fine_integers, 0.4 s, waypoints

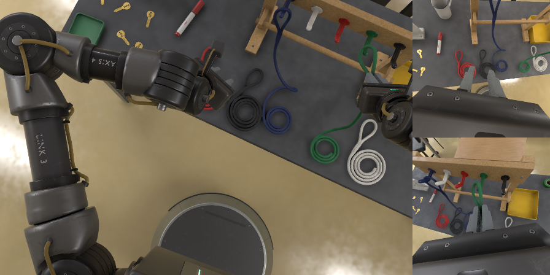R 618 -142 1225, 60 19 -78, 29 -96 0, 6. L 527 169 1164, 47 -21 -86, -39 -92 0, 30. Camera 276 108 2081, 12 5 -99, 34 -94 -1
61765,-14203,122516,-28357,-4227,-10065,623,52715,16928,116420,28645,-5854,7955,3034

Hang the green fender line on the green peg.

63098,-14271,122597,-28325,-4272,-10111,0,52745,16976,116400,28642,-5856,7950,3034
